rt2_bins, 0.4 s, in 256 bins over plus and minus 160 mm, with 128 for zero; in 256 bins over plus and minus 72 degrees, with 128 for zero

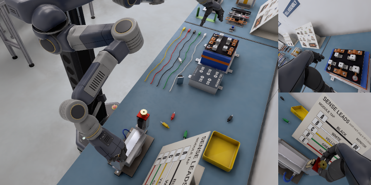R 486 -370 172, -1 -1 -100, 99 16 -1, 19, tips 17 29 124, 24 64 126, 5 63 125, -10 42 56, -22 42 51. L 441 510 231, 8 1 -100, -59 -81 -6, 96, tips 15 12 123, 21 -106 124, 4 -106 125, -13 -107 122, -28 -104 102. Base. Camera 754 -587 902, -38 52 -76, 81 59 -1

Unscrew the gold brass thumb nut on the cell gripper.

0 127 128 128 128 128 207 243 127 128 127 128 128 128 128 128 128 128 128 128 128 128 128 128 128 128 128 128 128 0 128 128 128 128 128 128 128 128 128 128 128 128 128 128 128 128 128 128
